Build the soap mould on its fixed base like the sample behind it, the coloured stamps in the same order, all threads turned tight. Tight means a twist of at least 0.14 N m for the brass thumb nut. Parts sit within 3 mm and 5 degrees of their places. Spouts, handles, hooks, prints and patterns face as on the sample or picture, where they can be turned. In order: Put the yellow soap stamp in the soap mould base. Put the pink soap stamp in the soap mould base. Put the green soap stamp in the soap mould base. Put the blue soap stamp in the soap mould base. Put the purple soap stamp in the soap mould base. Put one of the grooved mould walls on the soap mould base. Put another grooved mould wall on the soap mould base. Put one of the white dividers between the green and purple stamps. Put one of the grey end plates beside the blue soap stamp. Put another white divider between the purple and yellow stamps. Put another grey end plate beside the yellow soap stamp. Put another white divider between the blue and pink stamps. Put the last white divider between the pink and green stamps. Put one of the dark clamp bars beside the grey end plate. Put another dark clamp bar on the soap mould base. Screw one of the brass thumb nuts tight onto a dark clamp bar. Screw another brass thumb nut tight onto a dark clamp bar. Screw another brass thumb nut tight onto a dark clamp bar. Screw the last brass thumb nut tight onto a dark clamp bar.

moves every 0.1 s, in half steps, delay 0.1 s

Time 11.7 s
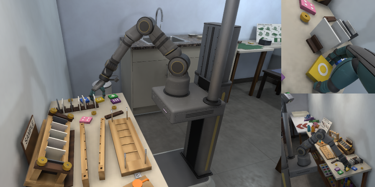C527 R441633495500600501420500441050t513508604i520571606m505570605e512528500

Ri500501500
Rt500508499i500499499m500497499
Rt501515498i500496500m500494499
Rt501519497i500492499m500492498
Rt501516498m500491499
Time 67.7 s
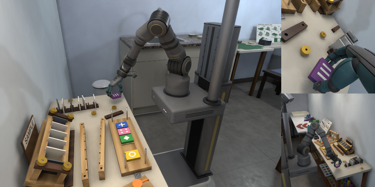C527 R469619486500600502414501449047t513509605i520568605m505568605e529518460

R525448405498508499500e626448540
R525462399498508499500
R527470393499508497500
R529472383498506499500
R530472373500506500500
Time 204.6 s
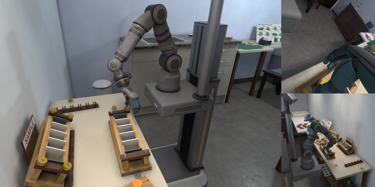C527 R496614434500600501568501426050t516500604i520564606m506563605e521514485

R463500472t498516500
R455500495t492515500
R455500514t485511500
R467502533497498501500t483501501
R484500545t486491502
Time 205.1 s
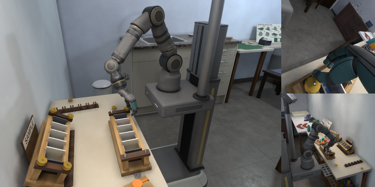C527 R491614431500600501568500426019t522531601i520564606m506563605e517516484

R501486545t488483504
R505472540t491474505
R490468528t495467506
R475478517500492500500t497464505
R478490503500454500500t503488501
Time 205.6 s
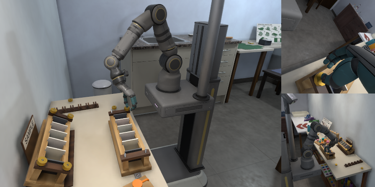C527 R491610439500600500568500427034t507516604i520564606m506563605e521514487

R487496500500410500500t505502501
R496498501500376500500t505508501
R497500501502364501500t503507500e455538448
R498500499502360501500
R498502499502368501500
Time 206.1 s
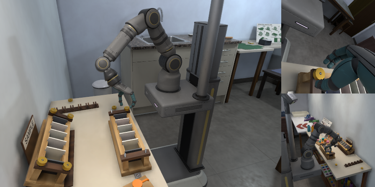C527 R488610439500600500599500488036t512514605i520564606m506563605e512520479

R498510499500404500500
R500520500
R499524502500482500500
R499520502
R499512502
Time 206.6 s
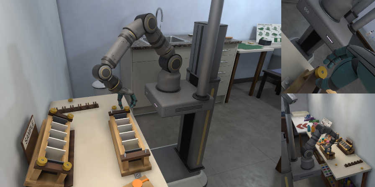C527 R488613438500600500592500540035t512516604i520564606m506563605e509524474

hold
hold
hold
Rt500502500i500496500m500497500
Rt500504500i500494500m500495500
Rm500495500
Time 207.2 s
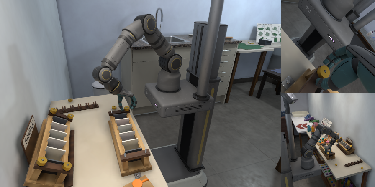C527 R488614438500600500592500540031t512517604i520561606m506561605e509524474

Rt500504500i500494500m500494500
Rt500504500i500494500m500494500
Rt500504500i500494500m500494500
Rt500504500i500499500m500499500
Rt501506499i499496499m500496499
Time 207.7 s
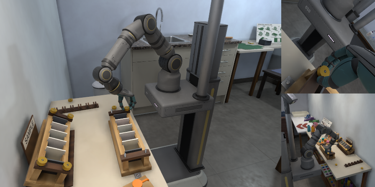C527 R488614438500600500592500540021t512521605i520555606m506555606e509524474

Rt502518494i498490496m499490495
Rt503529488i497483494m499484492
Rt504531486i497482493m499483491
Rt504531486i497482493m499483492
hold
hold
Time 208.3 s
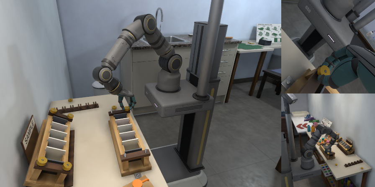C527 R488614438500600500592500540017t513524604i519554605m504554605e509524474

hold
hold
hold
hold
Rt504530486
hold
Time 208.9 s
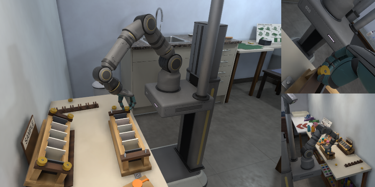C527 R488614438500600500592500540017t513524604i519554605m504553605e509524474

hold
Rm501485493
Rt502530486
hold
hold
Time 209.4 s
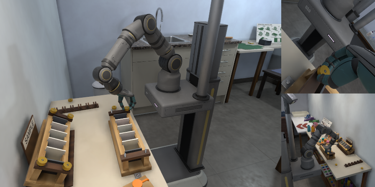C527 R489614438500600500592500540017t514523604i519554605m505553605e509524474

hold
hold
R497498501500546500500
R497498501500590500500
R497498501500626500500
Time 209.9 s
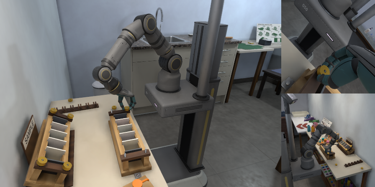C527 R489614438500600500598500521018t514523604i519554605m506553605e509523476

R497498501500638500500
R497498501500642500500
R497498501498636499500
R497498503498598499500
hold
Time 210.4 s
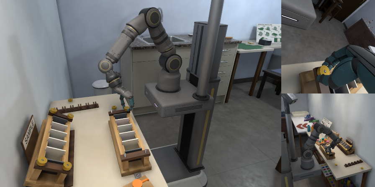C527 R488614438500600500574500433018t514523604i519554605m506553605e516516486

R499498504500518500500
R499498502
hold
hold
R499498502500544500500
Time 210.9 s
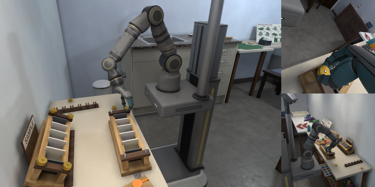C527 R488614438500600500569500427018t513523604i519554605m506553605e518515486

R499498502500590500500
R499498502500628500500
R499498502500632500500
R499498504500596500500
R499498504500552500500
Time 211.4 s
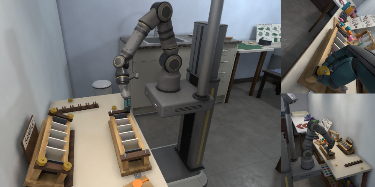C527 R488614438500600500501500400018t513523604i519554605m506554605e531510491

hold
hold
hold
R498498499500542500500
R498498499500580500500
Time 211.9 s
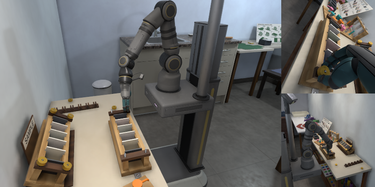C527 R488614438500600500488500401018t512523604i519554605m506554605e534509491

R499498502500578500500
hold
R497498503500518500500
hold
hold
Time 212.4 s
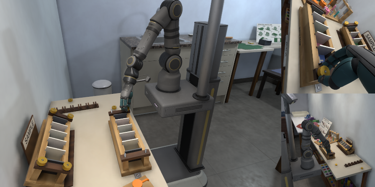C527 R488614438500600500455500411018t511523604i519554605m506554605e540508492

hold
Rt504516495i499491497m499492497
Rt501500500i500499500m500499500
R499496502t500499500i500501500m500501500
R497498501500490500500t499498500i499501500m500501500
R498498499500454500500t500498500i499502500m500502500
R498502499500410500500t500498500i499502500
R499502502500378500500t501493500i500507500m500508499
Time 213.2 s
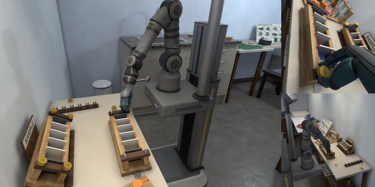C527 R488614438500600500467500406024t511520604i519556606m506557606e537509492

R499502504501364498500m500507499
R499502504501360498500t501495500m499505499
R502502505501368498500t501499500
R520502503501406498500t501501500
R539500497500450500500
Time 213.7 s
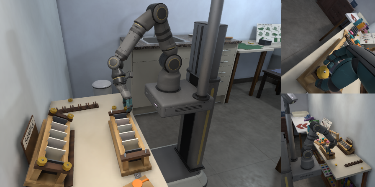C527 R489614438500600500557500418036t512514604i519563606m505563605e519514487

R550498484500482500500
R543498473
R525500460t499504500
R504498453t497506500
R487484457
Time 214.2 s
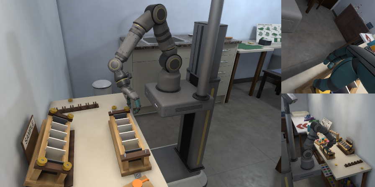C527 R497614434500600500568500427038t517512605i519563606m505563605e521514486

R478470465t492506500i501500500
R480470478t490504499
R486480497t497500500
R474490538t500498500
R458496570500494500500t502497500e497500509
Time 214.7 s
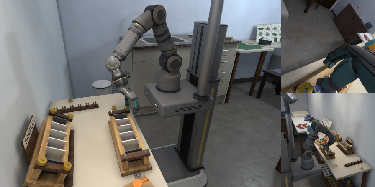C527 R494610429500600500568500427032t511518604i520563606m505563605e521514485

R462498567500456500500
R477500541500410500500t501499500
R493500514500376500500
R496500505502362501500
R499500502502360501500
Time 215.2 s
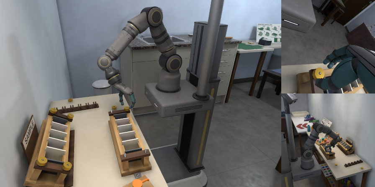C527 R489610438500600499595500468035t513515604i520563606m505563605e513519481

R497502501502366501500
R498512499501404498500
R498520499
R499524502500482500500
R499520502
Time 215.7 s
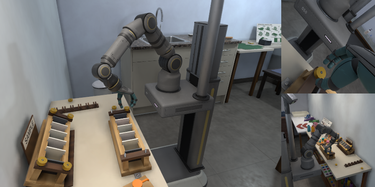C527 R488612438501600500592500539035t513515604i520563606m505563605e509524475

hold
hold
hold
hold
Rt500505500i500493499m500496500
hold
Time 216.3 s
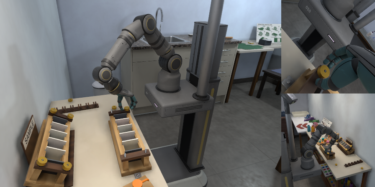C527 R488614438500600500592500540034t513516604i520562606m505563605e508524475

Ri500494500m500496500
Rt500504500i500495500m500496500
Rt500504500i500496500m500496500
Rt500504500i499500500m500496500
Rt500499500m500496500
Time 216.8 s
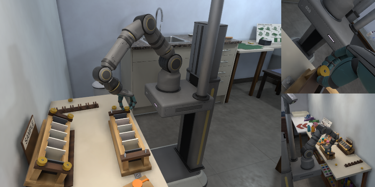C527 R488614438500600500592500540022t513522605i520557606m505556605e508524475

Rt500501500i499498500m501500500
Rt501512497i499491498m500495498
Rt502523492i499487496m500491496
Rt502524492i499487496m499489496
Rt503524492i498487496m499489496
Rt503523491
Rt503524491i497486496
Rm500489495
Rt504525490i498485495m500488495
Rt504529488i497484494m500486494
Rt505529487
Rt505530487i497484494
Rt505531485i497483493m499486493
hold
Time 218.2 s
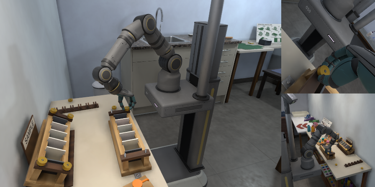C527 R488614438500600500592500540018t512524604i520554606m505555605e508524475

hold
Rt506530486
Rt507530486i498482493m501486494
hold
hold
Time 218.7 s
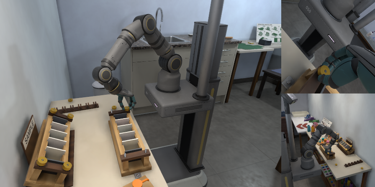C527 R488614438500600500592500540017t513524604i520554605m504554604e508524474

hold
hold
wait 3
R499500502500546500500
R499500502500592500500
R499500502500628500500
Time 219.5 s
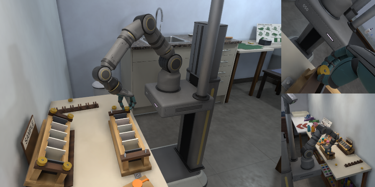C527 R488614438500600500598500521017t513524604i521554605m505554605e508523476

R499498502500638500500
R499498502500642500500
R499498502500634500500
R499500502500596500500
R499498502498552499500
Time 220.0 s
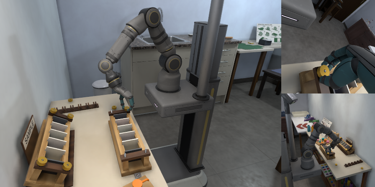C527 R488614438500600501575501433016t507525603i521553605m505554605e516516486

R499498502498520499500
hold
hold
hold
R498498499500544500500
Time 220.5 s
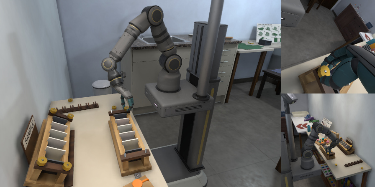C527 R488614439500600500569500427016t507525603i521553605m505555605e517515487

R498498499500582500500
R497498501500582500500
hold
hold
hold
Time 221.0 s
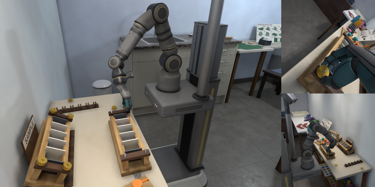C527 R488614438500600500536500407014t505526603i521553605m505553604e524512489

hold
R501498503t511522492i497487496m499490496
Rt504508499i499496499m500497499
R501496503t500499500i500501500m500501500
Rt500498500i500501500
Rt501498500i500502500m500502500
Rt501498500i500502500m500502500
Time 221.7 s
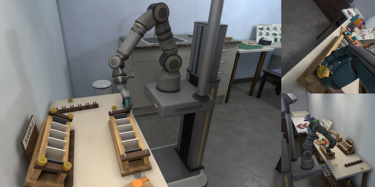C527 R488614438500600500535500406019t504524603i522555606m505555605e525512489

Rt502494500i499505499m500505499
Rt506491501i499507500m500509500
Rt507493501i499506500m500507500
Ri499504500m500503500
Rt503499501
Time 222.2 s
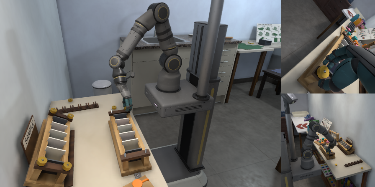C527 R488614438500600500535500406034t510516604i521562605m505564605e525512489

Rt502500500m500499500
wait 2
Rt501500500
hold
R500500500500476500500
R500500500500432500500e461518478
R500500500500392500500
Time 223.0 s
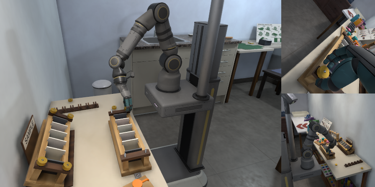C527 R489614438500600500541500409035t513515604i520563605m505563605e522513489

R497502501500370500500
R497502503500362500500
R499500504502360501500
R499500502502360501500
R500500500502360501500
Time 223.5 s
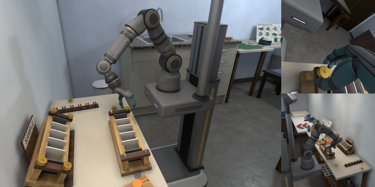C527 R489614438500600500598500479035t513515604i520563605m505563605e510521480

R498500499500384500500
R497498501500428500500
hold
hold
hold
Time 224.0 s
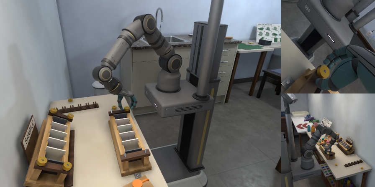C527 R488614438500600500592500540035t513515604i520563605m505563605e508524475

R500500500
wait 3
Rt500502500i500498500m500498500
R499498502t500504500i500496500m500496500
Rt500504500i500496500
Rt500504500i500496500m500496500
Rt500503500i500496500m500496500
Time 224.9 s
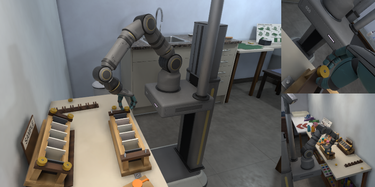C527 R488614438500600500592500540028t513519604i520560605m505559605e508524475

Rt500503500i500496500m500496500
Rt500503500i500496500m500496500
Rt500503500i500496500m500496500
Rt500499500i499500500m500501500
Rt501511497i499495498m500495498
Rt502524491i498489496m500490495
Rt503532486i498485494m499485493
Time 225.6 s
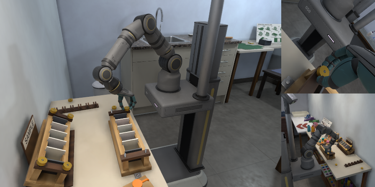C527 R488614438500600500592500540018t513523604i520555605m505555604e508524475

Rt503530487
Ri498485495m499485494
hold
hold
hold
hold
hold
hold
Rt505529487
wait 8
R499500502500544500500
R499500502500590500500
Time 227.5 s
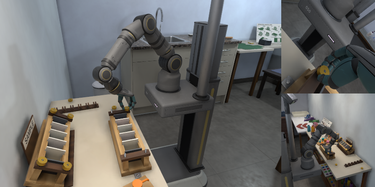C527 R488614438500600500593500536017t513524604i521554605m504554605e508524475

R499500502500626500500
R500498500500638500500
R500498500500642500500
R499498504498636499500
R498498506498598499500
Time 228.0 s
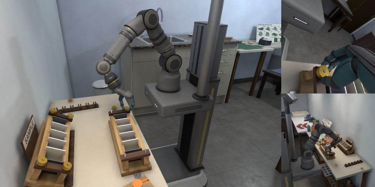C527 R488614437499600500584501446012t504527602i522553605m504550604e514517484

R501498509500554500500
hold
hold
Rt518517492
Rt517511496
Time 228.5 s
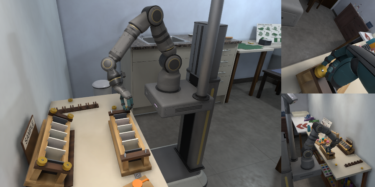C527 R488613437499600500568501427000t504538599i521554605m504548603e518515487

Rt509505499i498493498m500496498
R505500510t499500500i500500501m500501500
Rt500499500i500501500
Rt500498500i500501500m500502500
Rt501497501i500502499m500501500
R502502507t502496501i500502500m500502500
R502502507501474498500t506483505i500509500m501510501e488508485
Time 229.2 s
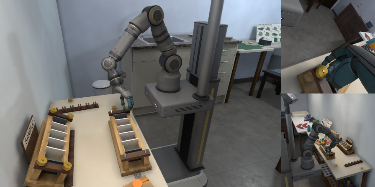C527 R488613438499600500568501427005t501537598i521557605m504552604e518515487

R502502505501430498500t508477506i499508500m501513501
R501502504500388500500t510474506i499505500m501513501
R498506506500366500500t513474505m501505501
R497506503500358500500t516479502m501500500
R499500502500358500500t505498501
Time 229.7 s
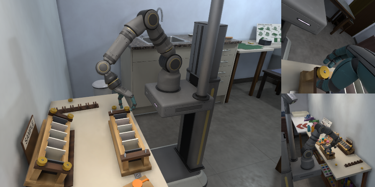C527 R488614438500600499599500489043t514508604i520564605m505565605e510521480

R500498500502382501500t499507500
R497498501502426501500
Rt497507500
Rt499503500
hold
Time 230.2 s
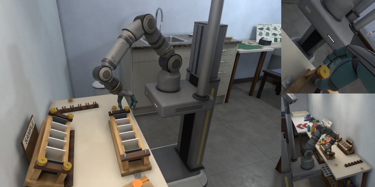C527 R488614438500600500591500541036t513515605i520563605m505563605e508524475

R500500500
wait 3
Rt500503500i500497500m500498500
Rt500505500i500495500m500496500
Rm500496500
Rt500505500i500495500m500496500
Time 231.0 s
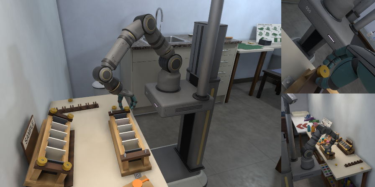C527 R488614438499600500591500540028t513519605i520559605m505560605e508524475

Rt500504500i500495500m500496500
Rt500504500i500495500m500496500
Rt499505500i500495500m500496500
Rt499500500i499500500m500496500
Rt500506498i499496499m500498499
Rt502519494i498490497m500493497
Rt503529488i498485495m499488495
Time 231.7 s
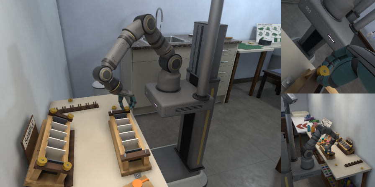C527 R488614438499600500591500540018t513524604i520555605m505555605e508524475

Rt502523492i498488496m499490496
Rt502523492i498487496
Rm500490496
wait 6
Rt504523492
hold
hold
hold
Rt503523491
hold
hold
hold
hold
R501500503500546500500
R501500503500590500500
R501498503498626499500
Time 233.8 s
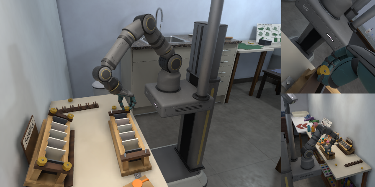C527 R488614438499600500598501522018t511524604i521554605m505555605e509523476

R500498500498638499500
R500498500498642499500
R499498504501636498500
R498498506501598498500
R499498508500554500500
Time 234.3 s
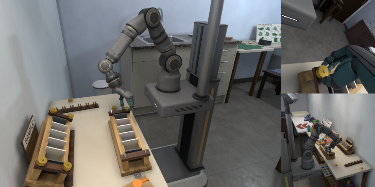C527 R488614438500600501575500434013t503527602i521553605m505552604e516516486

hold
hold
hold
R501498504500544500500
R501498504500582500500
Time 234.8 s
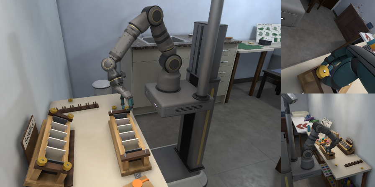C527 R488614438500600500566500425013t503528602i521554605m505552604e518515487

R502498507500580500500
R504498508500548500500
R504498508
hold
hold
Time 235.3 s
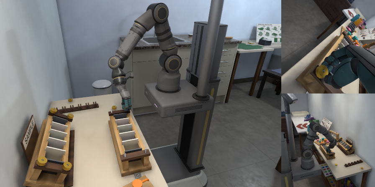C527 R488614438500600500535500406008t502532601i521554606m505551603e524512489

Rt518515495
Rt509507498i499494498m500497498
R506496506t499500500i500499500m500501500
R508496507t499499500i500501500
Rt500498500i500501500m500502500
Rt501497500i500501500m500502500
Rt502497500i500502499m500502499
